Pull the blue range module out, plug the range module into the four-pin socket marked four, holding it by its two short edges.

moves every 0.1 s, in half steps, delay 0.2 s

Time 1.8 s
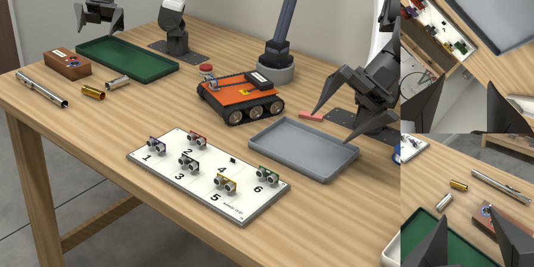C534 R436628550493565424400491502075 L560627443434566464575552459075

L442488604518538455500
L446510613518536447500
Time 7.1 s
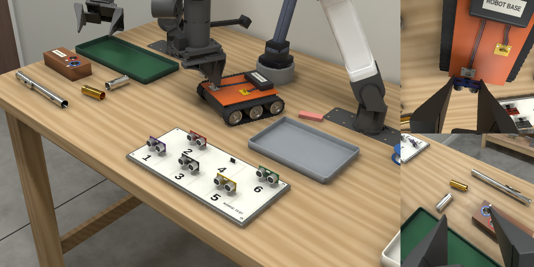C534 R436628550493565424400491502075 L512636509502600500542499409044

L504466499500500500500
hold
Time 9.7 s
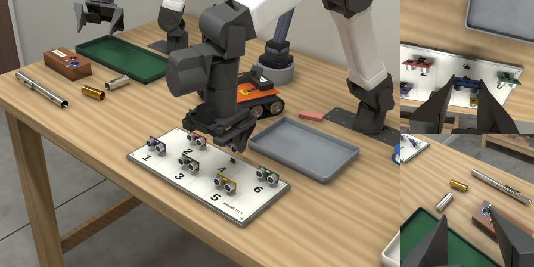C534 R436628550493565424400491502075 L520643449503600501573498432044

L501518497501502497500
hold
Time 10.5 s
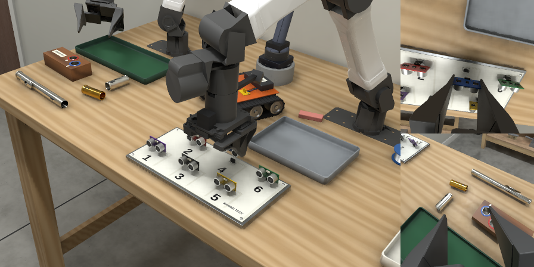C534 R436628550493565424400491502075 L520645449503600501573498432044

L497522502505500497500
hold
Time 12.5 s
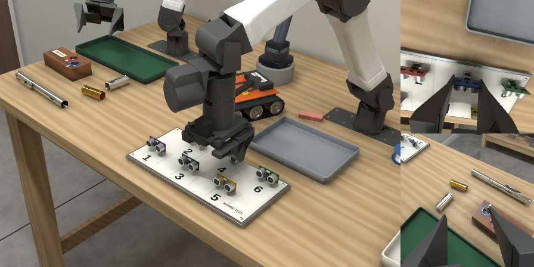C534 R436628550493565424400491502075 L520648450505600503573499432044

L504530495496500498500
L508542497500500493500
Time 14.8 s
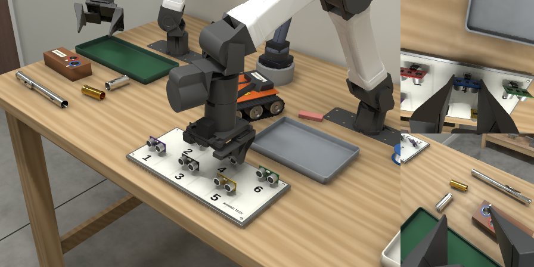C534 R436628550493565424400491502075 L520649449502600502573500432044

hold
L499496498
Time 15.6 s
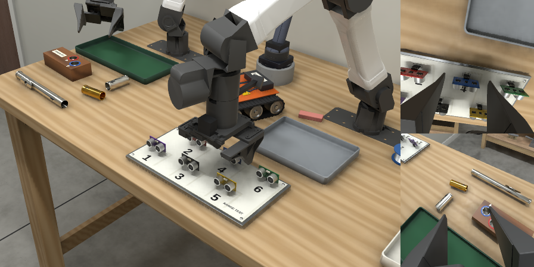C534 R436628550493565424400491502075 L521646451502600502573500432075

L520406530
L521424527
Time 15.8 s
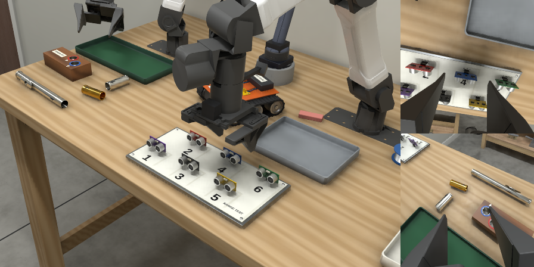C534 R436628550493565424400491502075 L522641451500600501574501432075

L518446519
L512464514
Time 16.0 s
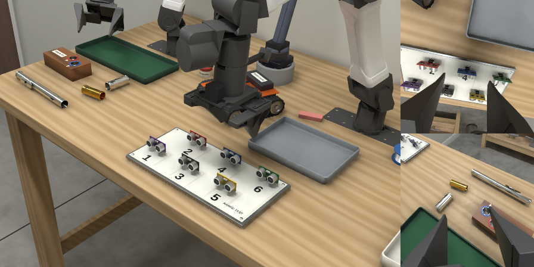C534 R436628550493565424400491502075 L522634453498600500573501432075

hold
hold
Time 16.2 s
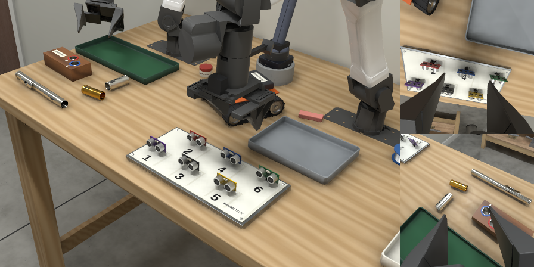C534 R436628550493565424400491502075 L524631454499600500573501432075

hold
hold
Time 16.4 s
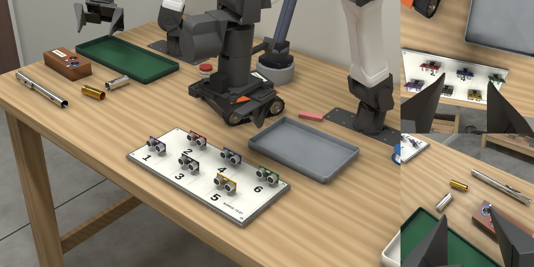C534 R436628550493565424400491502075 L525630455501600501574500432075

hold
hold
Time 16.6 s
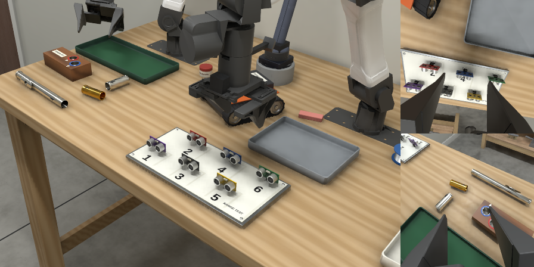C534 R436628550493565424400491502075 L525630455501600501574500432075

hold
hold
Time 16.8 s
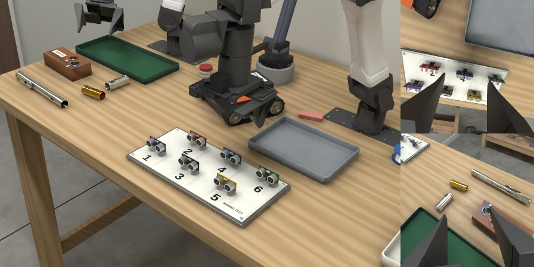C534 R436628550493565424400491502075 L525630455501600501574500432075

hold
hold
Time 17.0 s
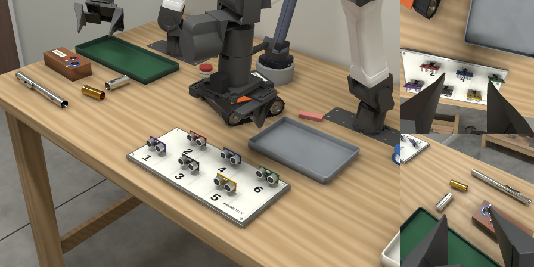C534 R436628550493565424400491502075 L525630455501600501574500432075

hold
hold
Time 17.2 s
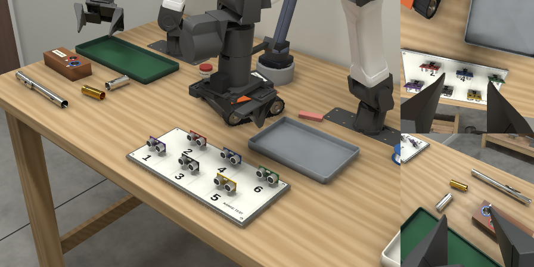C534 R436628550493565424400491502075 L525630455501600501574500432075

done
